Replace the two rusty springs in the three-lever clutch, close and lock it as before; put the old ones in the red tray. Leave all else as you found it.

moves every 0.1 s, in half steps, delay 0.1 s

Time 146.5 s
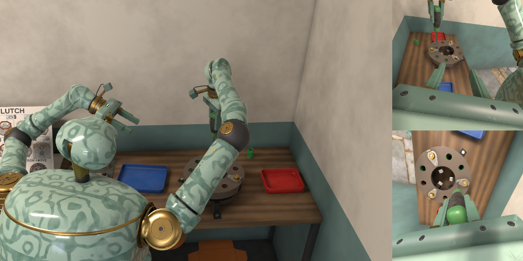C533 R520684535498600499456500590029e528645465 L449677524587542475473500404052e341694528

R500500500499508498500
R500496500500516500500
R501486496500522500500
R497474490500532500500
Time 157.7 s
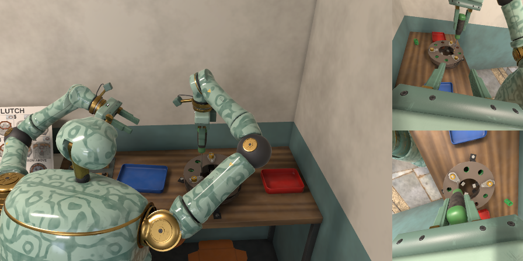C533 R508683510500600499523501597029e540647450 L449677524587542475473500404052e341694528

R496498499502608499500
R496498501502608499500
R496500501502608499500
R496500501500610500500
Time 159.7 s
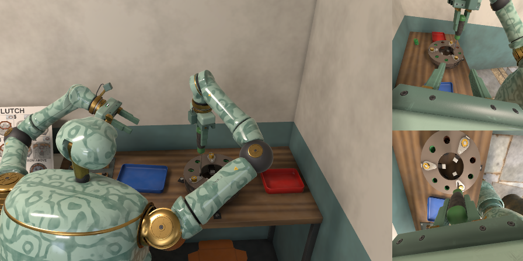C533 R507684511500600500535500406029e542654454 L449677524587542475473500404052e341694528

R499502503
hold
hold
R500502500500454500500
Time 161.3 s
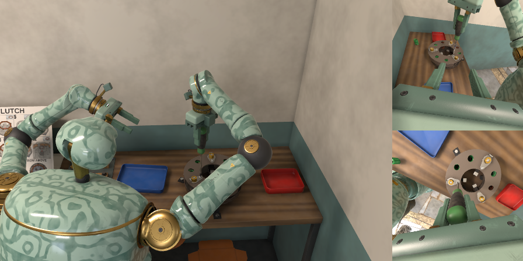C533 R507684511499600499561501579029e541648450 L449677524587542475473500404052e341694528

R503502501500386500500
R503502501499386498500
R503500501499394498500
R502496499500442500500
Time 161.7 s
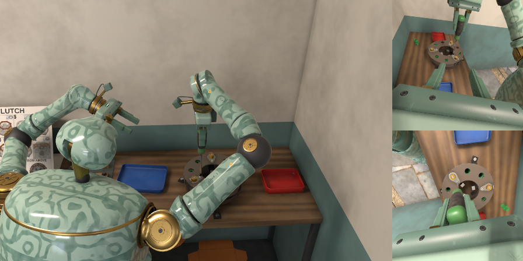C533 R507684511499600499484501599029e540647450 L449677524587542475473500404052e341694528

R500490500502500499500
R500490500501556497500
R496494501502590499500
R498498501500604500500
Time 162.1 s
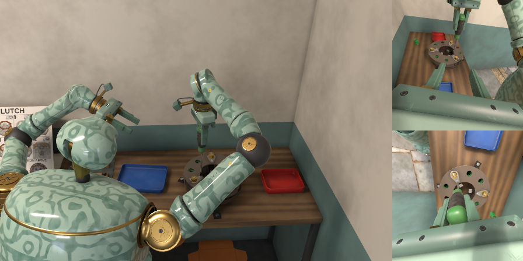C533 R508683511500600499476501597029e539646450 L449677524587542475473500404052e341694528

R500498500500608500500
R499498498500608500500
R499498498502608499500
R499500498502608499500
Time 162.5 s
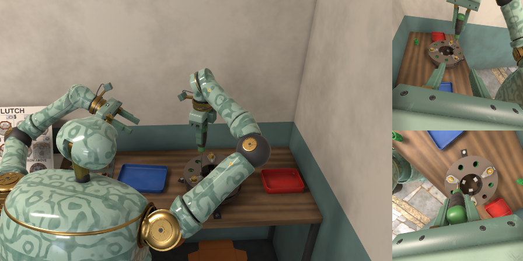C533 R507683511500600499559501581029e540648451 L449677524587542475473500404052e341694528

R499500498502610499500
R499500498500608500500
R497498499500608500500
R497498499500608500500
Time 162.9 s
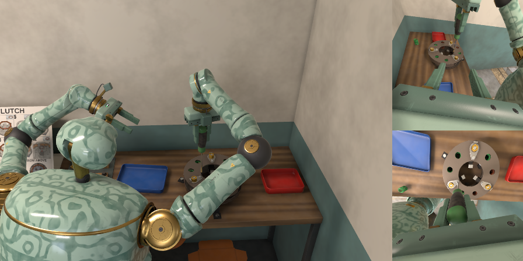C533 R508683511500600499597500525029e541649451 L449677524587542475473500404052e341694528

R499500498502608499500
R499500498502608499500
R499498498500608500500
R499498498500608500500
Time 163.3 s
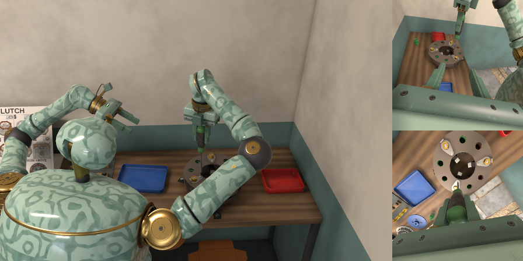C533 R507683511500600500586500450029e542651453 L449677524587542475473500404052e341694528

R497500499500602500500
R497502499500566500500
R498502501
R497502503500504500500
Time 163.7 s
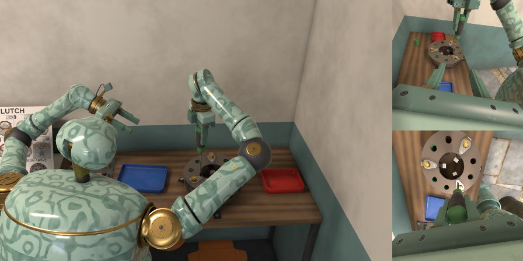C533 R507683511500600499535499406029e542653454 L449677524587542475473500404052e341694528

R496500506
R494500508
R496500508
R500502500
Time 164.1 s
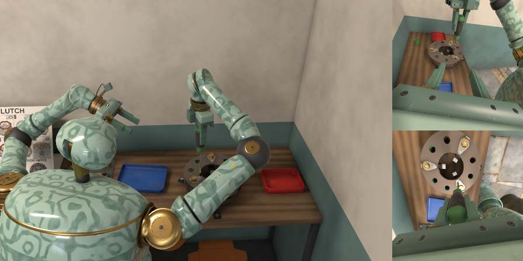C533 R507684512501600497535497406029e541653455 L449677524587542475473500404052e341694528

R503504495
R503506495
R501506497
hold
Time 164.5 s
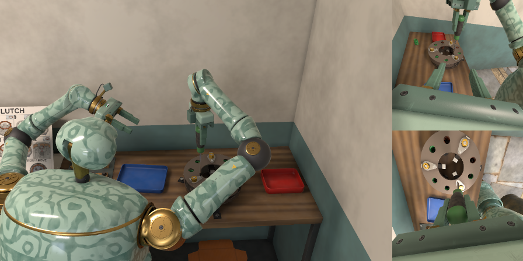C533 R507684512501600499535498406029e542653455 L449677524587542475473500404052e341694528

hold
R499502498501454502500
R499500498500410500500
R499500496500388500500
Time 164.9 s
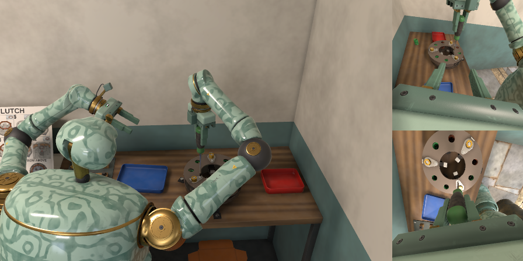C533 R507684512500600499553499415029e542653454 L449677524587542475473500404052e341694528

R499500496500386500500
R501500497500386500500
R501500497500388500500
R501500497500388500500
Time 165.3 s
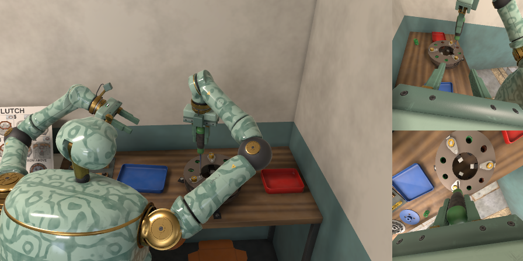C533 R507684511500600499600500491029e541651452 L449677524587542475473500404052e341694528

R501500497499388498500
R501500497499388498500
R502500499499388498500
R502500499499386498500
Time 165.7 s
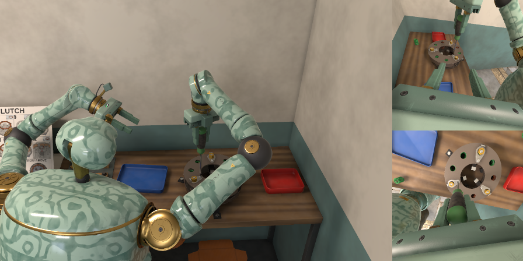C533 R507684511499600499582501558029e541649451 L449677524587542475473500404052e341694528

R504500499499386498500
R504500499499388498500
R504500501500388500500
R503500501499388498500
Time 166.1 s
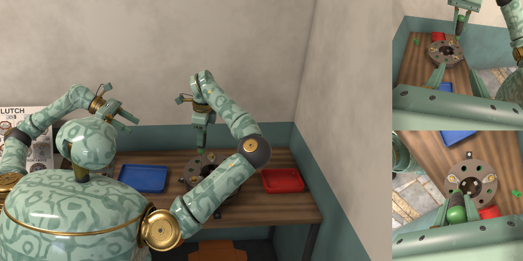C533 R507684511499600499514501599029e540647450 L449677524587542475473500404052e341694528

R501500502501396497500
R500496500501444497500
R502490499502502499500
R501490497502556499500
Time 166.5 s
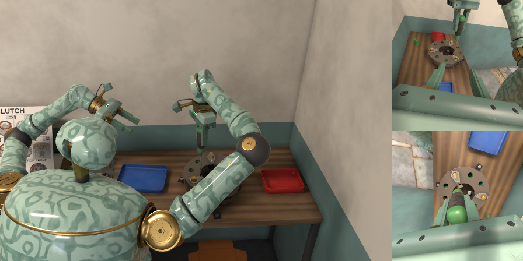C533 R508684511499600498461501592029e540646450 L449677524587542475473500404052e341694528

R498494494502590499500
R496498495502606499500
R497498497500608500500
R497498497500608500500
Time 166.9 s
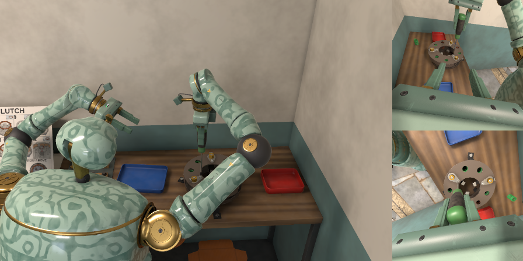C533 R507683511500600499524501597029e540647449 L449677524587542475473500404052e341694528

R496498499500608500500
R496500501502608499500
R496500501502608499500
R498500501500608500500
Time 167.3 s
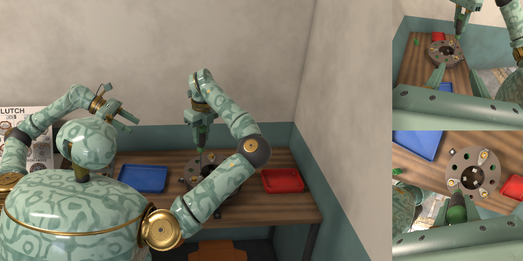C533 R507683511500600499585500552029e540648451 L449677524587542475473500404052e341694528

R498498501500608500500
R498498501502610499500
R499498503502610499500
R501498502500608500500
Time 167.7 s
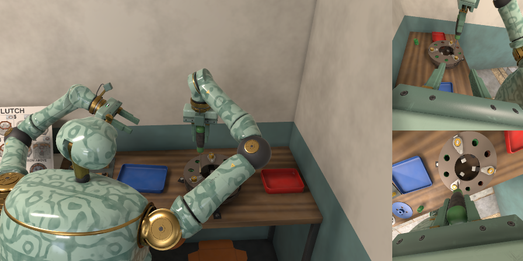C533 R507683511500600499594499467029e541650453 L449677524587542475473500404052e341694528

R499500503500608500500
R501500502502608499500
R500500500502600499500
R502502499500564500500
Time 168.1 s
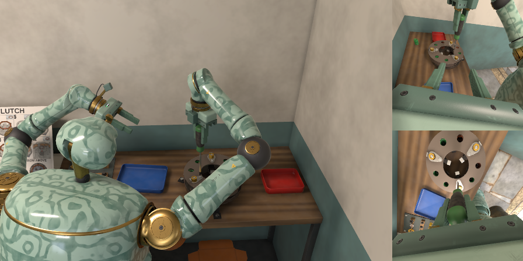C533 R507683512501600499553499415029e541652454 L449677524587542475473500404052e341694528

R501502497500526500500
R502502493
R503500491
R503500491
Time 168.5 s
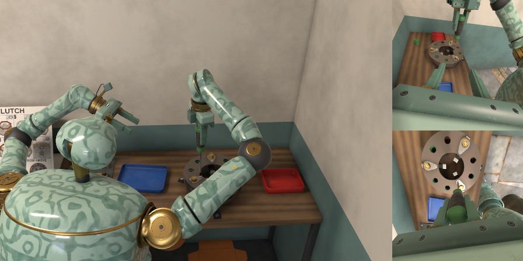C533 R507683512500600500535500406029e542653454 L449677524587542475473500404052e341694528

R504500492
R499502498
R497504503
R495504504
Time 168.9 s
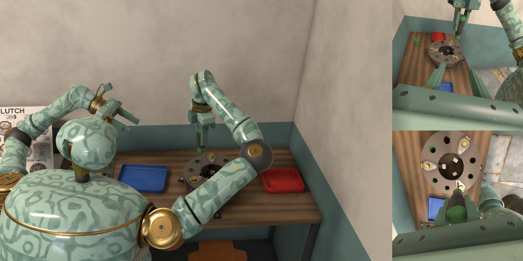C533 R507684511500600500535500406029e543654453 L449677524587542475473500404052e341694528

hold
hold
hold
R500502500501454502500
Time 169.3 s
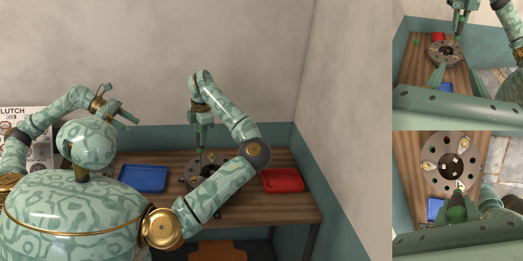C533 R507684511501600499535499406029e542653454 L449677524587542475473500404052e341694528

R499502498498410501500
R499502498498388501500
R499502498500386500500
R499502498500386500500
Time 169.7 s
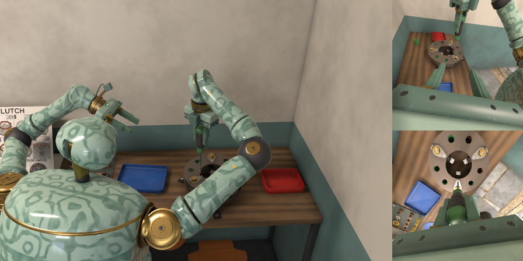C533 R507684511500600499582499443029e542652453 L449677524587542475473500404052e341694528

R499502498500386500500
R501502497500386500500
R501502497500386500500
R501502497500386500500
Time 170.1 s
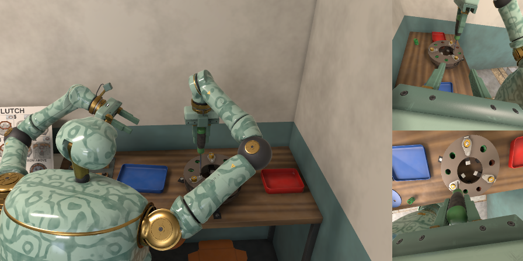C533 R507684511499600499598501520029e541650452 L449677524587542475473500404052e341694528

R502502499499386498500
R502502499499386498500
R502502499499386498500
R504502499499386498500
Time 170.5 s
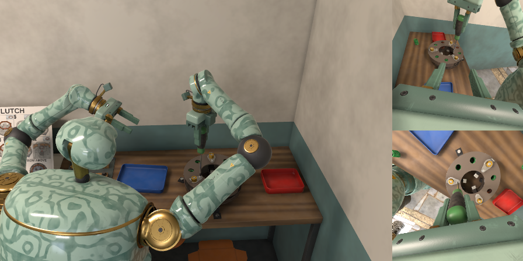C533 R507684511499600499544501590029e541648450 L449677524587542475473500404052e341694528

R504502501499386498500
R504502501499386498500
R503502501499394498500
R503496501
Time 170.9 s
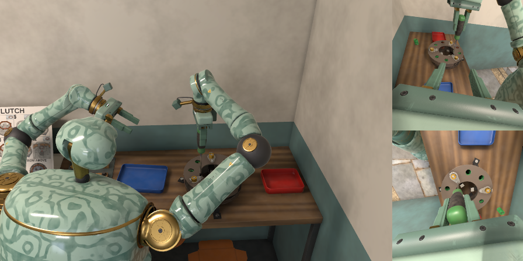C533 R507684511499600498467501594029e540646449 L449677524587542475473500404052e341694528

R502492499501500497500
R500490500502556499500
R498492501502590499500
R498498501500604500500
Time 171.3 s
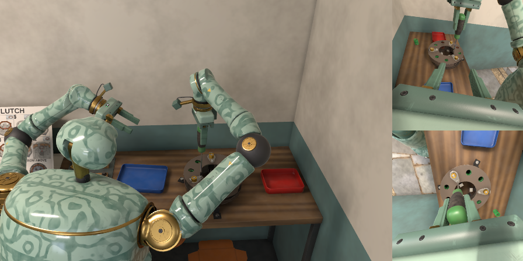C533 R508683511499600499485501599029e539646449 L449677524587542475473500404052e341694528

R500500500500608500500
R499500498500608500500
R499498498502608499500
R499498498502608499500
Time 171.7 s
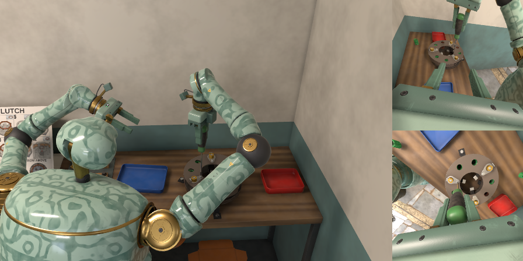C533 R508683511499600499558501581029e540647451 L449677524587542475473500404052e341694528

R499498498500610500500
R499500498500610500500
R497500499502608499500
R497500499502608499500
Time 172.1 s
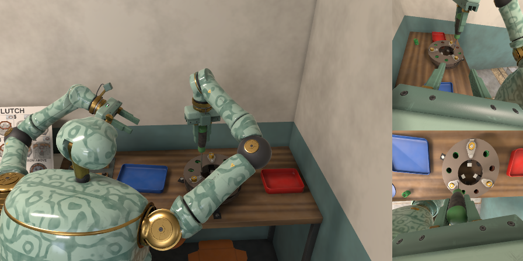C533 R507683511500600499599500515029e541649451 L449677524587542475473500404052e341694528

R499498498500608500500
R499498498500608500500
R497498499500608500500
R499500498500608500500
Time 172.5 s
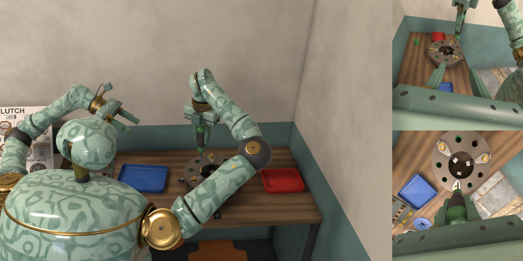C533 R507683511500600499581500441029e541651453 L449677524587542475473500404052e341694528

R499500498500602500500e501502502
R499502498500566500500
R498502501
R497502503
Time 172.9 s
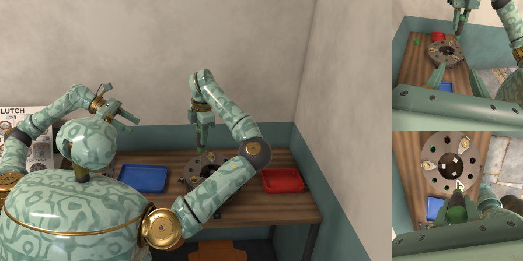C533 R507683511500600499535499406029e542652453 L449677524587542475473500404052e341693528

R496502508
R494502508
R494502508
R500504500
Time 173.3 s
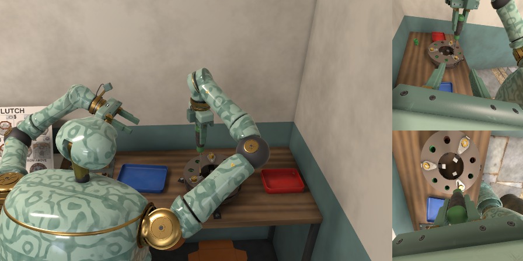C533 R507683512501600497535497406029e541651455 L449677524587542475473500404052e341693528

R503506495
R503506495
hold
hold
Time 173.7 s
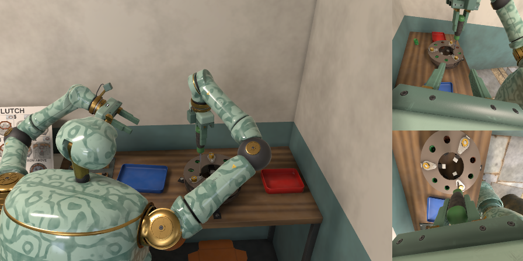C533 R507684512500600499535499406029e542652454 L449677524587542475473500404052e341694528

R499502498500454500500
R499502498501410502500
R499502498501388502500
R499502498500386500500
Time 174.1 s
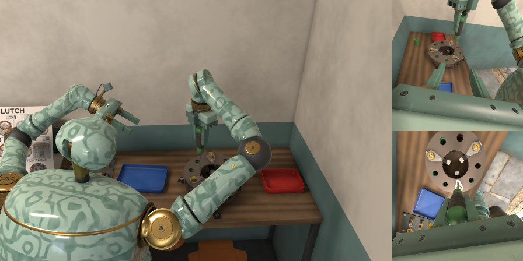C533 R507684511500600499569499427029e541652453 L449677524587542475473500404052e341693528

R499500498500386500500
R501500497500384500500
R501500497500384500500
R501500497500386500500
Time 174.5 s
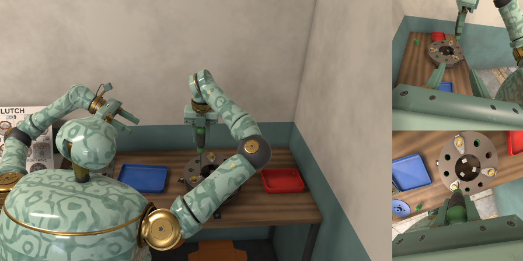C533 R507684511499600499600501501029e541650452 L449677524587542475473500404052e341694528

R501500497499388498500
R501500497499388498500
R502500499499388498500
R504500499500388500500
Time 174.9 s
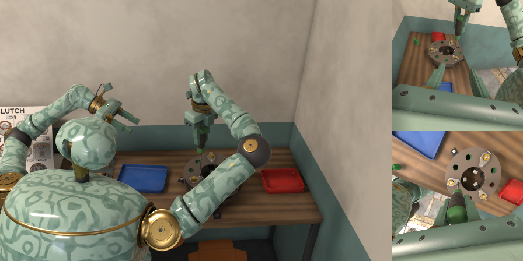C533 R507684511500600499568501573029e540648450 L449677524587542475473500404052e341693528

R504500499500388500500
R502500499500388500500
R503500501499388498500
R503500501501396497500
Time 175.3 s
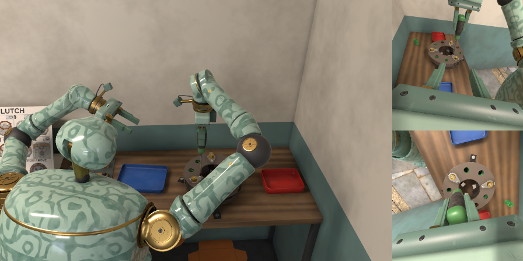C533 R507684511499600498494502600029e540646449 L449677524587542475473500404052e341693528

R502496499502444499500
R502490499502502499500
R499490498501556497500
R496494495501590497500
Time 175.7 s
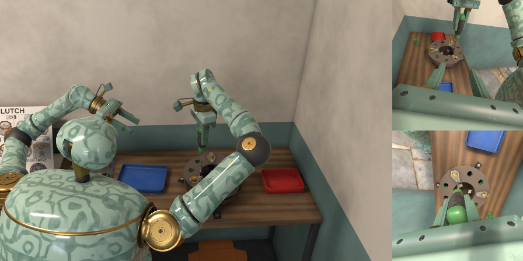C533 R508683511500600499468501595029e539646449 L449677524587542475473500404052e341694528

R496498495500606500500
R499498496501608502500
R497498499501608502500
R496500499502608499500
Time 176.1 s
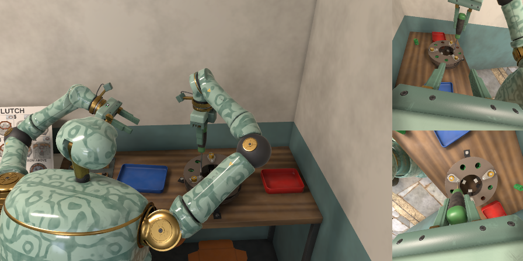C533 R507682511500600499542501591029e540646449 L449677524587542475473500404052e341693528

R496500499502608499500
R496498501500608500500
R496498501500608500500
R496500501500608500500
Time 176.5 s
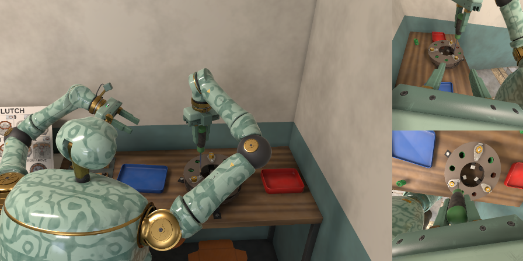C533 R507682511500600499594501535029e540648451 L449677524587542475473500404052e341693528

R498498501502608499500
R501498502500610500500
R501500502500610500500
R499500503500608500500
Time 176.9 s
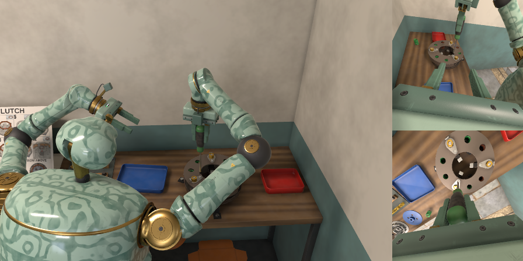C533 R507683512500600499591500458029e541650452 L449677524587542475473500404052e341693528

R501500502500608500500
R501500502500600500500
R500502500500564500500
R501502497500526500500
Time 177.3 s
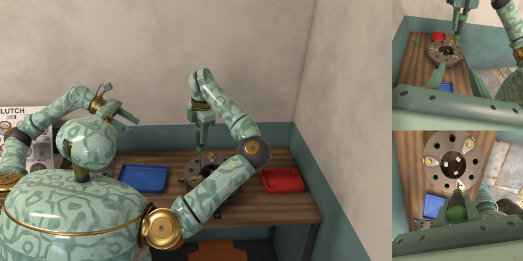C533 R507683512500600499540499408029e541652454 L449677524587542475473500404052e341693528

R502500493
R503500491
R505500490
R504500492
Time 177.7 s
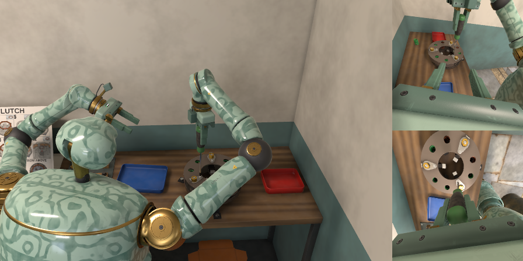C533 R507683511499600499535500406029e542653454 L449677524587542475473500404052e341693528

R499502498
R495504504
hold
hold
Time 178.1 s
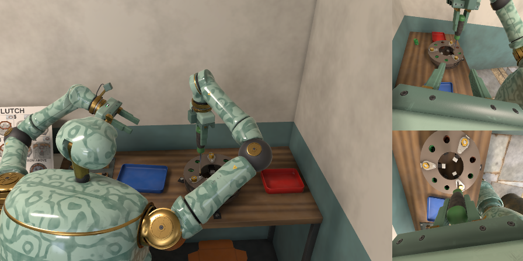C533 R507684512500600498535498406029e542653454 L449677524587542475473500404052e341693528

hold
R499502498502454499500
R499502498502410499500
R499502498500388500500
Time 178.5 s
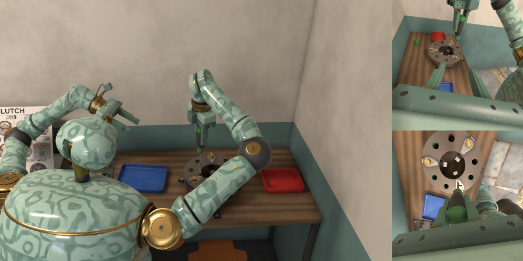C533 R507684511500600499554499416029e542653454 L449677524587542475473500404052e341693528

R500502500500386500500
R499502498500386500500
R501502497500386500500
R501502497500386500500
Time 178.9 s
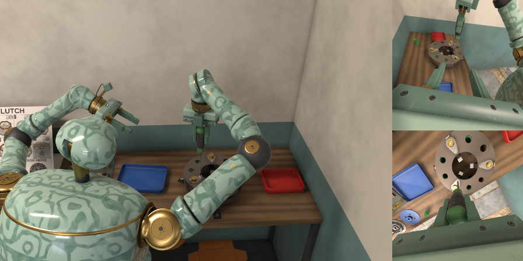C533 R507684511500600499598500480029e541650452 L449677524587542475473500404052e341694528

R501502497500386500500
R502502499500386500500
R502502499500386500500
R502502499500386500500
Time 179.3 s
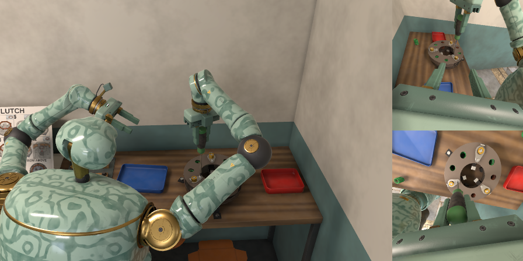C533 R507684511500600499582501557029e541648451 L449677524587542475473500404052e341694528

R502502499500386500500
R502502499500384500500
R502502499500384500500
R503502501500386500500
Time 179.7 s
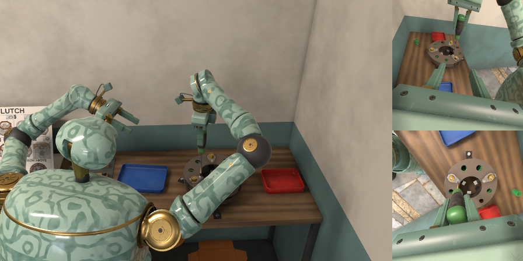C533 R508684511499600499514501599029e540647450 L449677524587542475473500404052e341693528

R503500501500396500500
R500496500
R500492500501500497500
R498490501502556499500
